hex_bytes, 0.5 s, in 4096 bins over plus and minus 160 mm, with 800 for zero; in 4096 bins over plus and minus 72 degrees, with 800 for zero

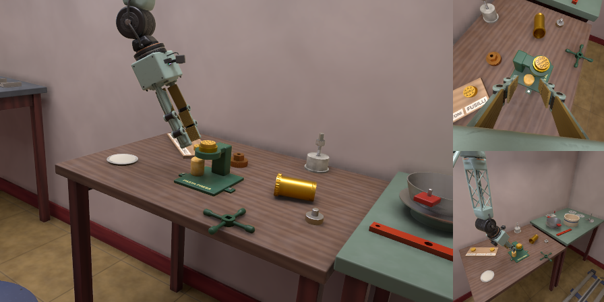R -88 315 1085, 47 87 -13, -28 1 -96, 62. Camera 1198, 2 31 95, 100 -7 0

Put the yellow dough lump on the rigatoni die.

73F8019187D984A851A63
